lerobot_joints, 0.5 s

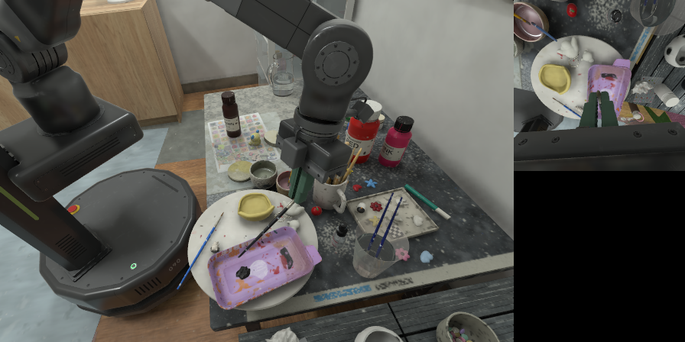R joints 72 63 55 -11 69 134, 153 -635 209, -20 6 -98, -37 -93 2, 5. Torso joints 254. Camera -100 -757 548, 54 45 -71, 58 -81 -7
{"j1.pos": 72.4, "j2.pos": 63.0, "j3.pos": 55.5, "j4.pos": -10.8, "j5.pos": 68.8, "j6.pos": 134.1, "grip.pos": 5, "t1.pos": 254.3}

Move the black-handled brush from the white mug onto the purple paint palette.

{"j1.pos": 71.5, "j2.pos": 77.0, "j3.pos": 45.1, "j4.pos": -21.8, "j5.pos": 79.4, "j6.pos": 140.4, "grip.pos": 0, "t1.pos": 254.4}
